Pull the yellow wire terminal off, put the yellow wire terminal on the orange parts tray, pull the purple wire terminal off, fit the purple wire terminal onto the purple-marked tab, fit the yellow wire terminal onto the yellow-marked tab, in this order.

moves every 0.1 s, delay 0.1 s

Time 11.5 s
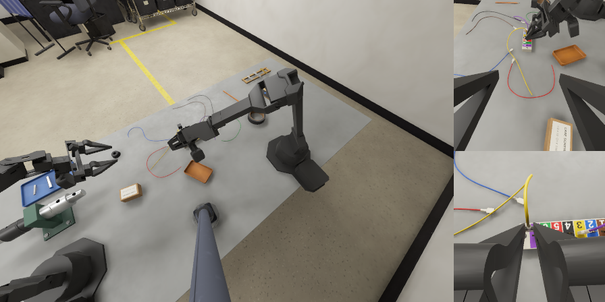C560 R449650359467582547583501556009 L400618318570551550560498420066

R493473499
R493475499500500503500
R494476499500500503500
R494476499500499502500
R495477499
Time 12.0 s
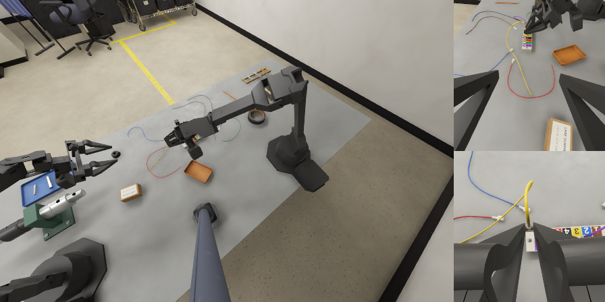C560 R448646359467581547583501556009 L400618318570551550560498420066

R494477498499499502500
hold
hold
hold
hold
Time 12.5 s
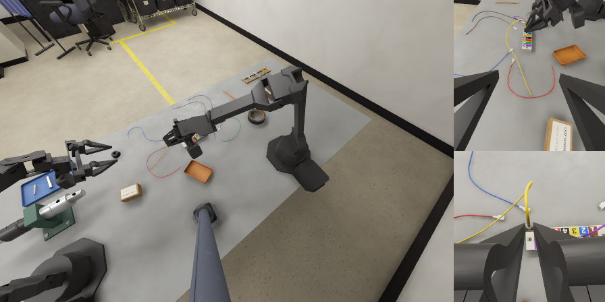C560 R449644359469583547582499557009 L400618318570551550560498420066

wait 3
R500479489495501502500
R506478475489501498500
R516479456481501492500
R525483440474500487500
R531493432469498482500
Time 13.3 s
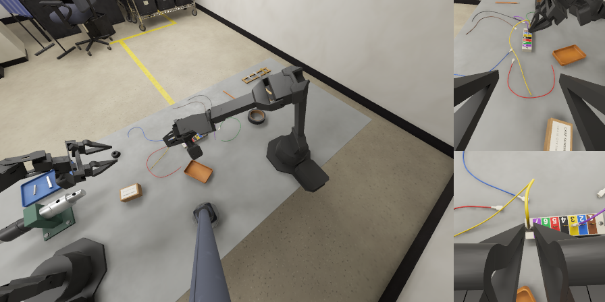C560 R452644354475589539584499555009 L400618318570551550560498420066

R534501433467497479500
R532503438466496478500
R530504442465496478500
R528506444465495478500
R525506448466496478500
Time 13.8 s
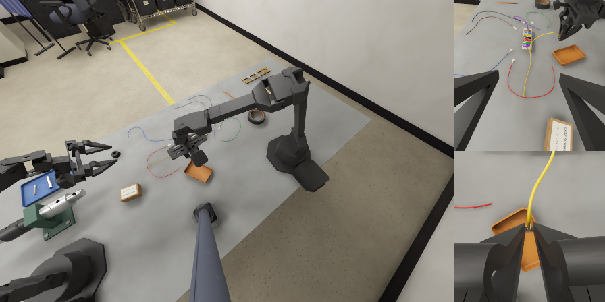C560 R466648329506600498580496560009 L400618318570551550560498420066

R520506456471496482500
R514504466477497486500
R506501478485499492500
R501498488491500496500
hold
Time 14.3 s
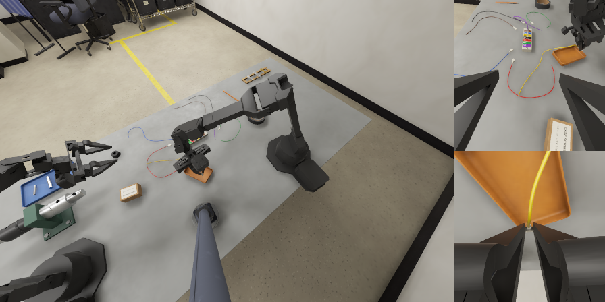C560 R476653312533587464576498565009 L400618318570551550560498420066

R495494498
hold
hold
R493496503
R491500505
R493507507
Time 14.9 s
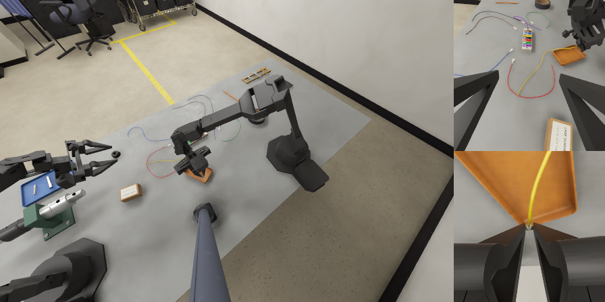C560 R477654311535585461576498565009 L400618318570551550560498420066

R496512507499501501500
R498512506
R499511504
R498507502
R497503502
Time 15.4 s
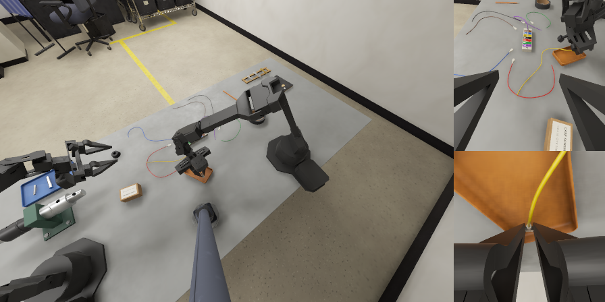C560 R476659313535585461576498565009 L400618318570551550560498420066

hold
hold
R497495500499500502500
R496491499500500503510
R496490499500500503507
R496489499
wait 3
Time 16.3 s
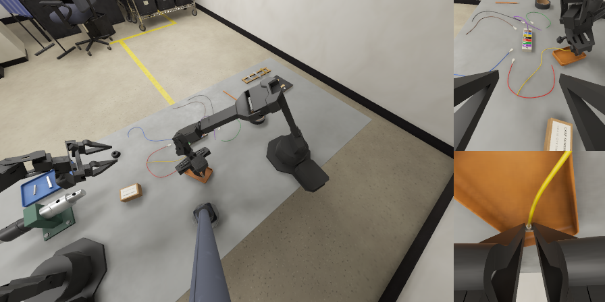C560 R476660313535585461576498565011 L400618318570551550560498420066

hold
hold
hold
hold
hold
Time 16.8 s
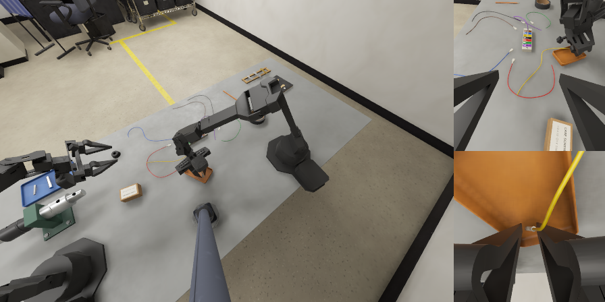C560 R476660313535585461576498565016 L400618318570551550560498420066

R496478501502500507500
R495467504506501511500
R494454511514501519500
R493448518522502524500
R493453529528504527500
